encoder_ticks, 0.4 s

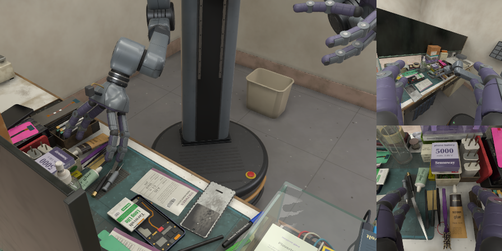R joints -19 -5 6 118 -27 -66 130, 520 -433 50, 47 -43 -77, -69 -72 -2, 148, tips 22 -84 176, 22 84 176, -22 80 177, -22 -84 176. L joints 28 27 -9 87 -71 88 -146, 620 82 412, -3 -99 -16, -97 -1 23, 151, tips 22 88 176, 22 -88 176, -22 -88 176, -22 88 176. Torso joints 687. Camera 1274 -263 693, -78 10 -62, 12 99 0
1832,1990,2112,3392,1745,1295,3526,148,22,-84,176,22,84,176,-22,80,177,-22,-84,176,2366,2350,1942,3033,1243,3051,391,151,22,88,176,22,-88,176,-22,-88,176,-22,88,176,687

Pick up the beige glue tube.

1804,2005,2132,3414,1776,1303,3516,148,22,-83,177,22,84,176,-22,85,175,-22,-84,176,2366,2350,1942,3033,1243,3051,392,151,22,88,176,22,-88,176,-22,-88,176,-22,88,176,687
